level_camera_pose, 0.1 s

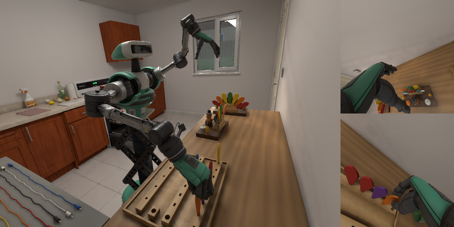R 56 396 381, 0 100 0, 88 0 -48, 10, tips 15 33 125, 24 57 126, 6 58 125, -10 40 66, -22 39 59. L 210 8 970, 0 100 0, -97 0 24, 96, tips 15 12 123, 21 -106 124, 4 -106 125, -13 -107 122, -28 -104 102. Base. Camera 1402, -3 33 94, 100 8 0
R514599345500600500588500452010t500500500i500500500m500500500r500500500l500500500 L553502492500600500403500524096t500500500i500500500m500500500r500500500l500500500 B500500500

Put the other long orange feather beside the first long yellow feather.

R514600345500600500588500452000t500505500i500495500m500495500
